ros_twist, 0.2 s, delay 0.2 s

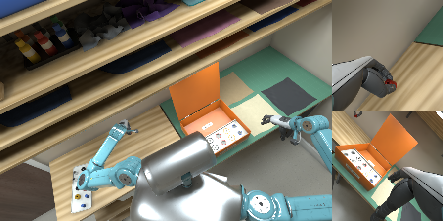R 471 -327 263, 0 0 -100, 63 78 0, 96, tips 15 -12 123, 21 106 124, 4 106 125. L 330 458 179, -1 1 -100, -82 -57 0, 14, tips 16 -30 124, 21 -57 125, 5 -62 125. Base. Camera -56 -77 1178, 48 29 -83, 29 -94 -16

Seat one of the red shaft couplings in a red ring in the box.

right_twist: {linear: {x: 0.000, y: 0.000, z: 0.000}, angular: {x: 0.00, y: 0.00, z: 0.00}}
right_gripper: {position: 0.096}
right_thumb: {thumb_x: 0.000, thumb_y: 0.000, thumb_z: 0.000}
right_index: {index_x: 0.000, index_y: 0.000, index_z: 0.000}
right_middle: {middle_x: 0.000, middle_y: 0.000, middle_z: 0.000}
left_twist: {linear: {x: 0.092, y: -0.179, z: 0.004}, angular: {x: 0.00, y: -0.01, z: -0.61}}
left_gripper: {position: 0.001}
left_thumb: {thumb_x: 0.000, thumb_y: 0.000, thumb_z: 0.000}
left_index: {index_x: 0.000, index_y: 0.000, index_z: 0.000}
left_middle: {middle_x: 0.000, middle_y: 0.000, middle_z: 0.000}
cmd_vel: {linear: {x: 0.000, y: 0.000}, angular: {z: 0.00}}
